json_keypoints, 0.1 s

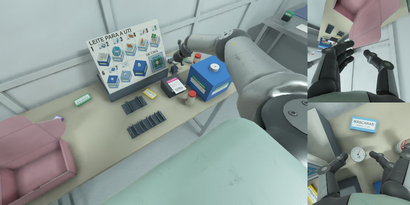R 723 -593 98, 51 -18 -84, -32 -95 0, 54, tips 0 -37 145, 23 103 129, 0 35 147, -23 101 131. L 459 443 412, 44 -56 -70, 79 62 0, 24, tips 0 21 145, 23 -20 147, 0 -20 147, -23 -20 147. Base. Camera 116 -37 785, 48 -30 -82, -53 -85 0
{"right": {"points": [661.5, -572.4, 198.6, 734.9, -558.3, 97.6, 710.9, -628.6, 97.7], "thumb": [0.0, -37.3, 144.8], "index": [23.0, 102.7, 129.1], "middle": [0.0, 34.7, 146.7], "ring": [-23.0, 100.6, 131.0]}, "left": {"points": [406.5, 509.5, 496.9, 476.4, 456.0, 412.5, 442.1, 429.1, 412.3], "thumb": [0.0, 21.4, 144.8], "index": [23.0, -19.8, 146.6], "middle": [0.0, -19.9, 146.5], "ring": [-23.0, -19.7, 146.5]}, "base": [0.0, 0.0, 0.000]}

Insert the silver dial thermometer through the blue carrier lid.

{"right": {"points": [661.7, -572.4, 198.5, 733.3, -563.7, 97.5, 712.8, -623.4, 97.6], "thumb": [0.0, -30.7, 144.8], "index": [23.0, 103.1, 129.3], "middle": [0.0, 27.6, 146.7], "ring": [-23.0, 103.2, 128.4]}, "left": {"points": [406.7, 509.4, 497.0, 476.5, 456.0, 412.4, 442.3, 429.2, 412.3], "thumb": [0.0, 21.5, 144.8], "index": [23.0, -19.7, 146.5], "middle": [0.0, -19.7, 146.5], "ring": [-23.0, -19.8, 146.5]}, "base": [0.0, -0.1, 0.000]}
